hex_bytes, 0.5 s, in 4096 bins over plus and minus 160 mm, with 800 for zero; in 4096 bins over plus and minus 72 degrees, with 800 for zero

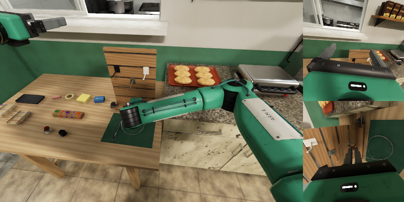R -56 478 455, 8 60 79, 6 79 -61, 8. L -314 86 435, 30 7 95, 95 3 -30, 110. Camera 677, 0 69 72, 100 0 0

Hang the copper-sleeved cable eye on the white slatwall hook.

87F5D27A6821820441FFC8018007FB800800800000
